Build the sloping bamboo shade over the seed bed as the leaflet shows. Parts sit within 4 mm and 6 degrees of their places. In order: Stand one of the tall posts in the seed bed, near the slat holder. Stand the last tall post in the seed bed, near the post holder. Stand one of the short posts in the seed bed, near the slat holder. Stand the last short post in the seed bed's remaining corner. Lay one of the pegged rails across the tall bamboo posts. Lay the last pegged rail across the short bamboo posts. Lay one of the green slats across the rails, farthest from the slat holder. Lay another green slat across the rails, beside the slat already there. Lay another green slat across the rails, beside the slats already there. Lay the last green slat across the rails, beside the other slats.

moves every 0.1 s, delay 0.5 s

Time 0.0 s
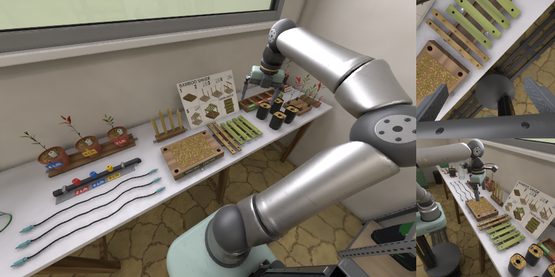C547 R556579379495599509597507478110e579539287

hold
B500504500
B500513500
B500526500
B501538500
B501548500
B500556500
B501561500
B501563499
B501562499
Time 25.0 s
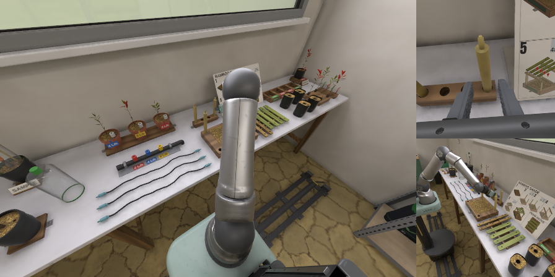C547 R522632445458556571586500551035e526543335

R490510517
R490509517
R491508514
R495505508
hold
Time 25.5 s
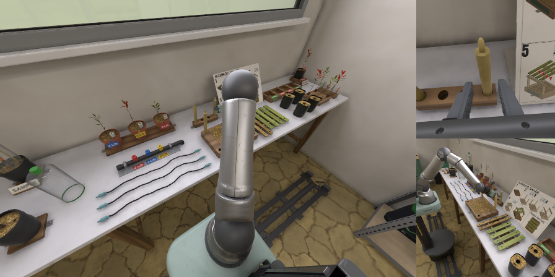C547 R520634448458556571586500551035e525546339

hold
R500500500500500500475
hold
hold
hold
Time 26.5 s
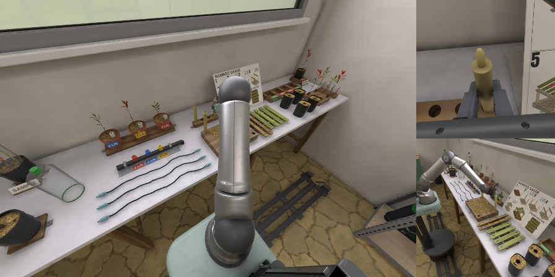C547 R516638455458556572586500551018e524551343

R504467496
R511468492
R521472483
R531478475
R537487469
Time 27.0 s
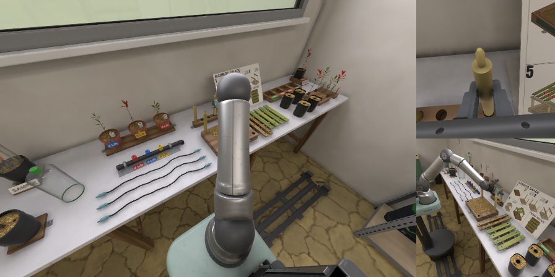C547 R516627455458556572586500551018e522546339

R539495467
R539499467
R540500467
R541500467
R540500467
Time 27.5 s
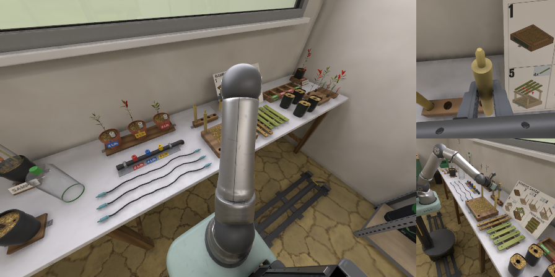C547 R529613444458556572586500551018e526537328

R539501467
R540501467
R539506467
R537513469
R531521475500500501500
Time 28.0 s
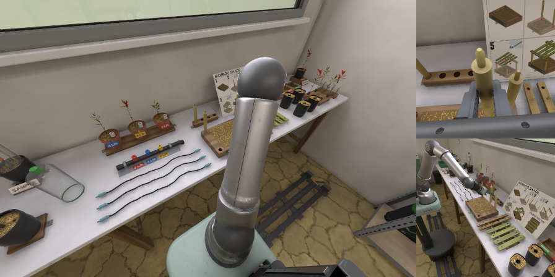C547 R550613426458556572586500551018e533532320

R523527481
R513526489
R505521495
R501511499
hold
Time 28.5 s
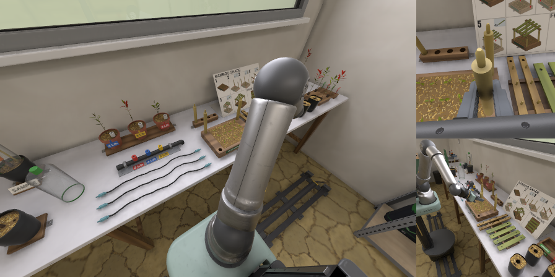C547 R570618408458555572586500551018e542532317

R500500500
hold
hold
R500502501
R500504501500500499500
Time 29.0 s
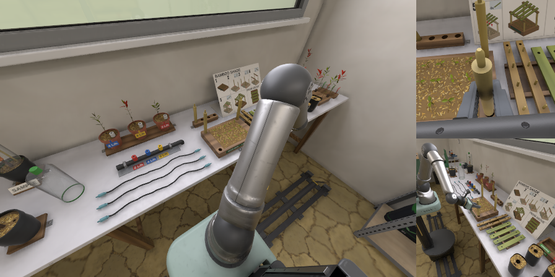C547 R574627405458555572586500551018e546535320

R500506500
R500506499
R500506500
R500506500
R500506500
R500505500
R500505500
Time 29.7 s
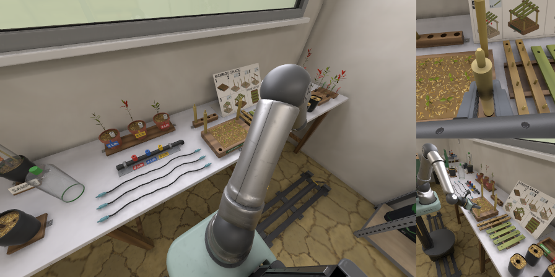C547 R574629405458556572586500551018e546536321

R500505500
R500506500
R500506500
R500506500
R500505500
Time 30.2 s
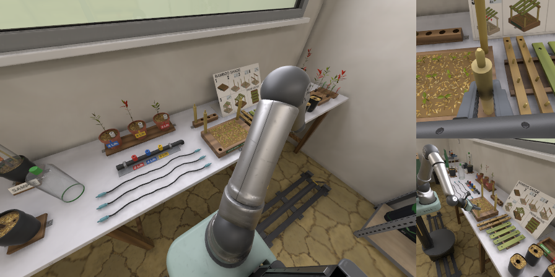C547 R574632405458556572586500551018e547537323

R500505500
R500506500
R500506500
R500505500
R500503499
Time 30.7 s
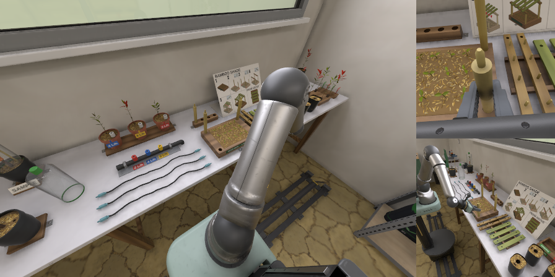C547 R574635405458556572586500551018e548539324

hold
hold
hold
R500501500500500500517
hold
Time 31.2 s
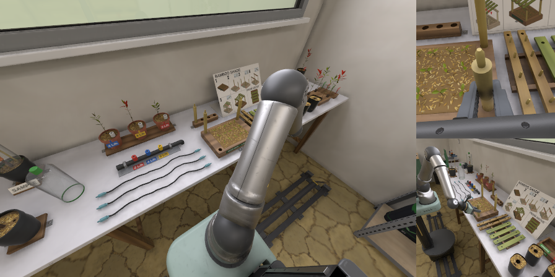C547 R574638405458556572586500551018e549540326

hold
hold
R503497496
R508492488
R511487479
R510484474500498500500
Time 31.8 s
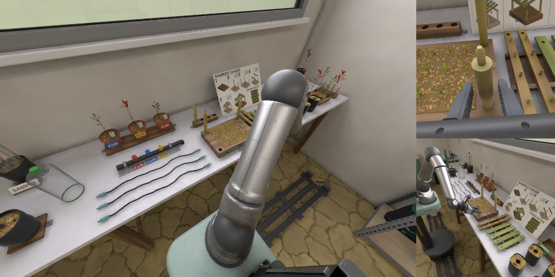C547 R574638405458555572586500551035e549540326

R499483474500494500500
R481482479500489500500
R463484487499484500500
R452488496499482500500
R448493507499483500500
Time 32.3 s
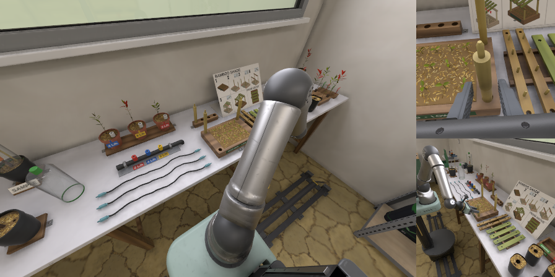C547 R577634399458555572586499551035e549536321

R449498517500486499500
R451502525500488500500
R452504528499489500500
R453505529500489500500e485509520
R453505529500490500500
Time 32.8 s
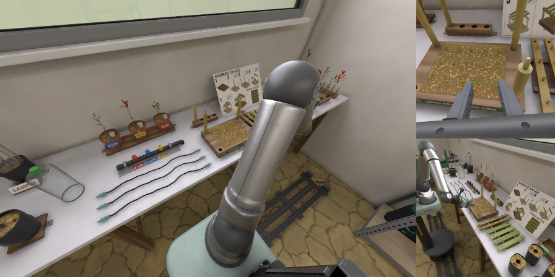C547 R561626392442556559571500571035e543532316

R454505529500490500500
R454504528500490500500
R455505528500491500500
R455505529500491500500
R455505528500490500500
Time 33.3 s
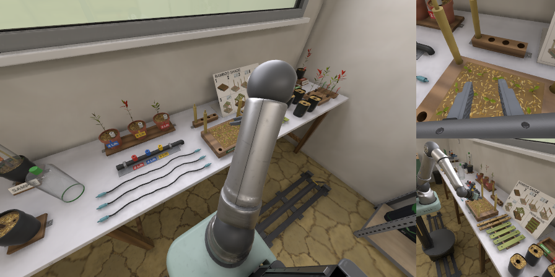C547 R534628406430557544553500585035e536536325

R456505527500490500500
R464504523500492500500
R474502516500495500500
R484501509500497500500
R494501504
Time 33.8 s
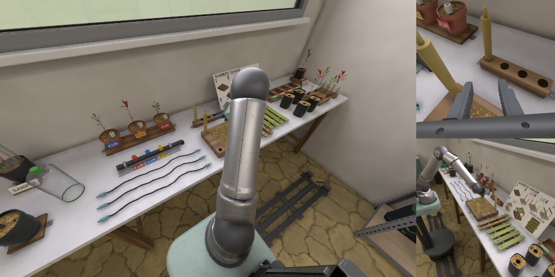C547 R509631422424557529536500593035e528545337

hold
hold
hold
R492504502
R484508504
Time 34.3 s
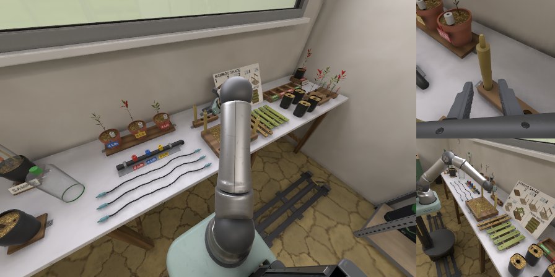C547 R494632431421558520525501597035e524552344

R480510505
R481510505
R482509505
R483508504
R491505502
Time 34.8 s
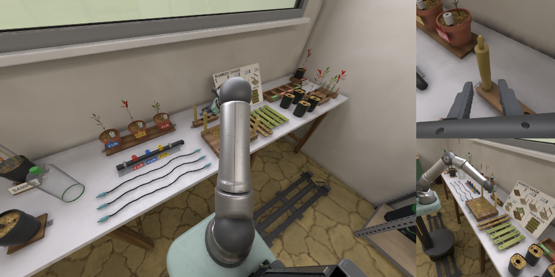C547 R492633432421558520525501597035e523553345

hold
hold
R500500500501500500475
hold
hold
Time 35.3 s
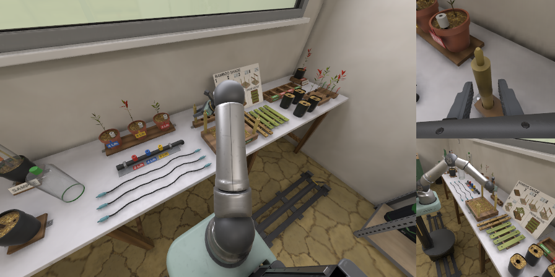C547 R482638435421558520525501597035e520556347

hold
R500494500
R500485500
R500476499
R500470499
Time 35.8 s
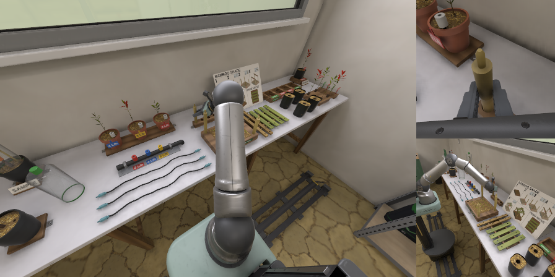C547 R482638435421557521525500597018e520556347

R504468498
R510469495
R521475489
R533484482
R541490476
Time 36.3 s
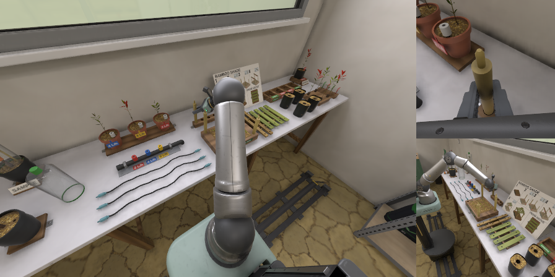C547 R482629435421558521525500597018e519551344

R543493474e512486485
R542494471
R538496468
R533498462
R526501457
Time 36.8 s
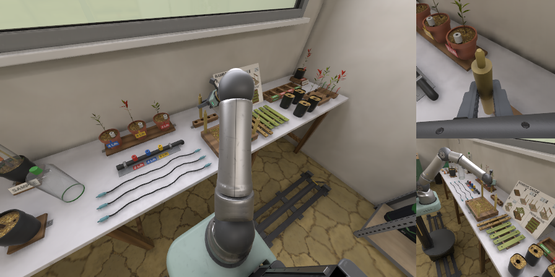C547 R496617427421557521526500597018e525543335

R519504454
R512506452
R507508450
R504509449
R502510453
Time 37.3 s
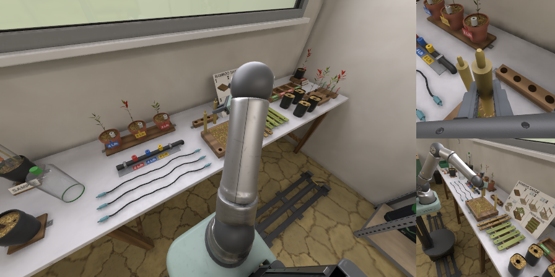C547 R515616407421557521526499597018e530534324

R501513459
R501517470
R501519485
R501515495
R500507499499500499500
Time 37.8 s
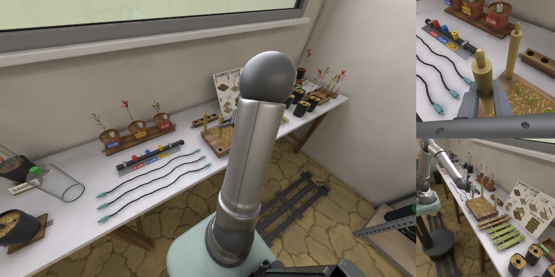C547 R519620380421557521526499597018e531526310

hold
hold
hold
R500501500
R500503500501500501500
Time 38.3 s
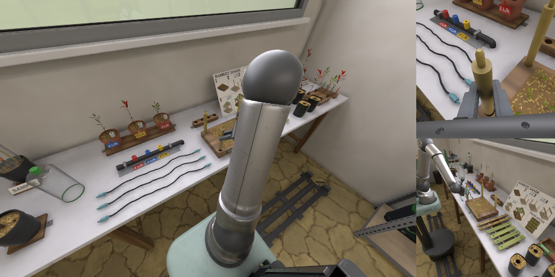C547 R519628372421558521525500597018e532526310

R500505500
R500506501
R500506500
R500506500
R500505500
R500505500
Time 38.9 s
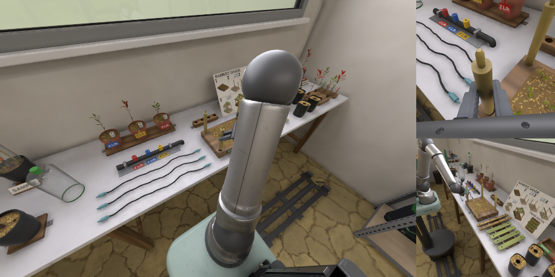C547 R519628372421557521525500597018e532527311

R500506500
R500506500
R500506500
R500505500
R500505500
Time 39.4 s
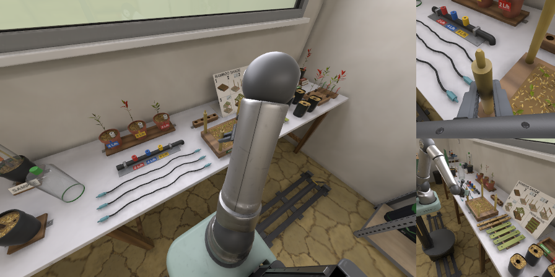C547 R519631372421557521525499597018e533528313

R500505500
R500506500
R500506500
R500506500
R500506500
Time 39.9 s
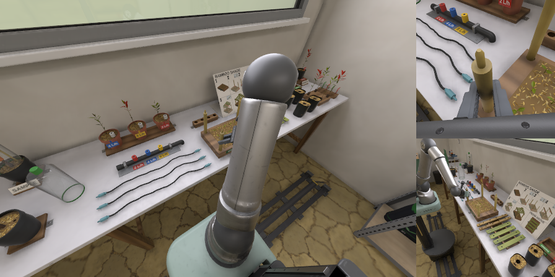C547 R519635372421557521525499597018e533529315

R500505500
hold
hold
R500501500500500500517
hold
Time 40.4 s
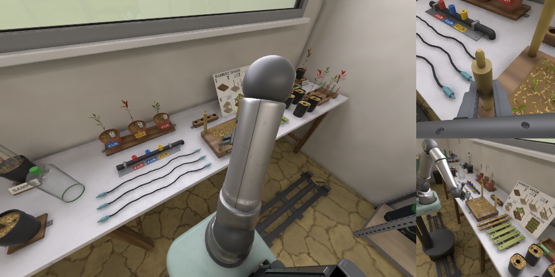C547 R519638372421557521525500597018e534531318

hold
hold
R502496499
R507488498
R513480497
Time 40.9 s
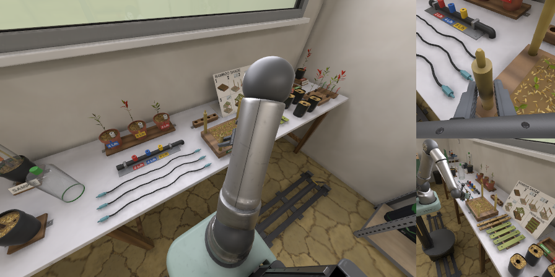C547 R519639372421557521525499597035e534531318

R517474496
R517471496
R514468497500502500500
R509467500499506500500
R500465505499512499500
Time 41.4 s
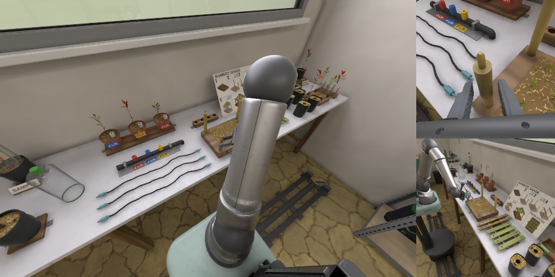C547 R522634371421557521525499597035e534529315

R491468510499516499500
R484478512500518499500
R481489515500519499500
R478496516499519499500
R477499516499519499500
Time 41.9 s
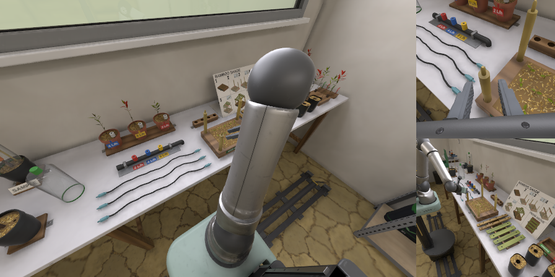C547 R528616371424558528535500594035e531522300

R477501516499519499500
R478503515500518499500
R480509515500517499500
R483513512499516499500
R488514508499512500500
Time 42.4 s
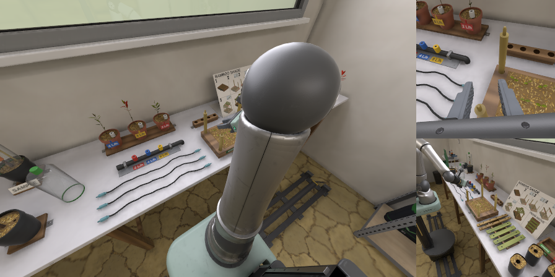C547 R517610379439560552565500576035e525518284

R493511505500507500500
R497506503
R499501501500501500500
hold
hold
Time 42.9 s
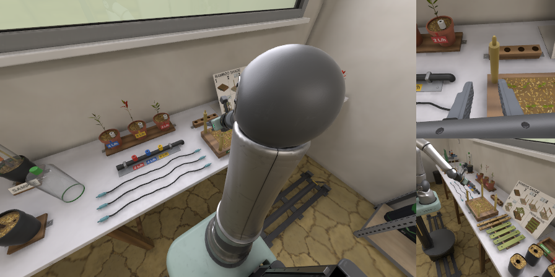C547 R507615386458561567585501553035e522518282

B500498500
B500492500
B500483500
B500473500
B499464499
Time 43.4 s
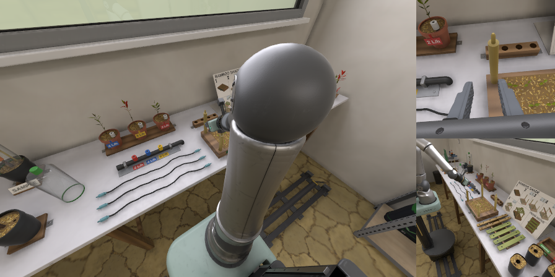C547 R507617387460562568586501551035e522518283

B499455499
B500448499
B499442499
B499438499
B500434499
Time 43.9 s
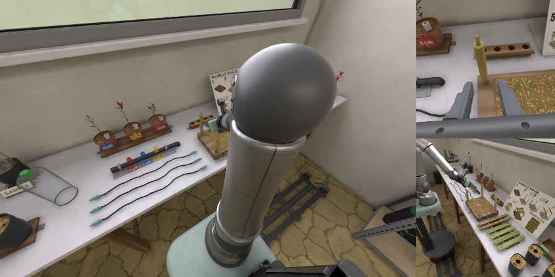C547 R507617387460562568586500551035e522518283

B499433499
B499433499
B500434499
B500436499
B500441499
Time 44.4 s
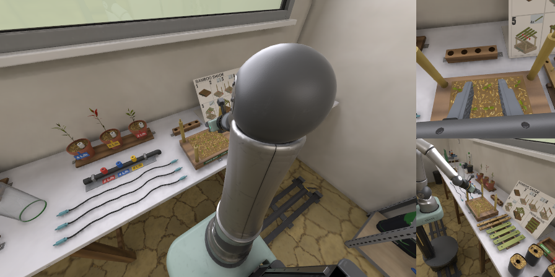C547 R507617387460562568586500551035e522518282

B500447500
B499453500
B499461499
B500470499
B500480500
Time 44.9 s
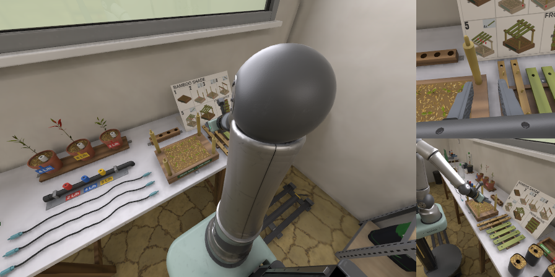C547 R507617387460562568586501551035e522518283

B500489500
hold
hold
hold
hold
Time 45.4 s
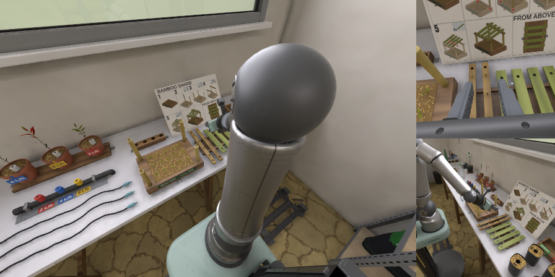C547 R507617387460562568586501551035e522518282

hold
R497509502
R494521505
R490533509
R488540510
R487543510500499500500
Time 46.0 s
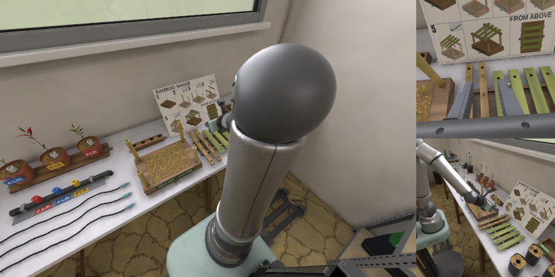C547 R507617387460562568586501551035e522518283

R488541510
R491532508
R493522505
R497510502
hold
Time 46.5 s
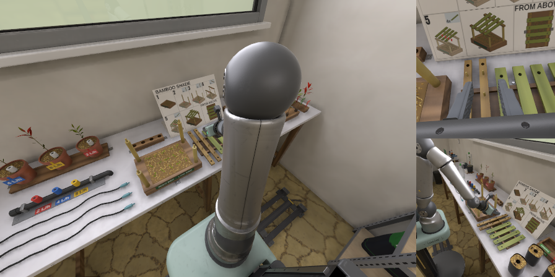C547 R502632391460562568586501551035e519523302

hold
R500500500
hold
R499500500
hold
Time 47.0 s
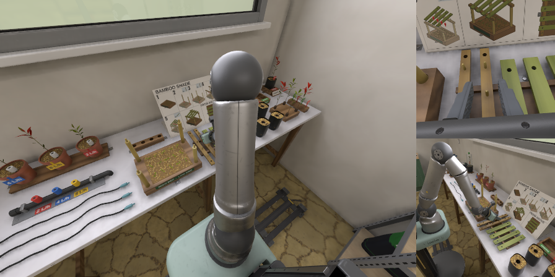C547 R498645394459562567586500551035e517528314

R499500499
hold
hold
hold
R499508502
R499517503
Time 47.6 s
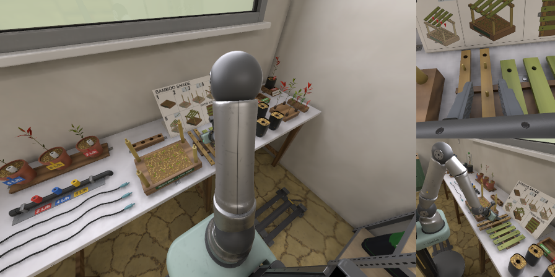C547 R498645394459562567586501551035e516528314

R499522503500500499500
R498521503
R498520503
R499518502
R499510501
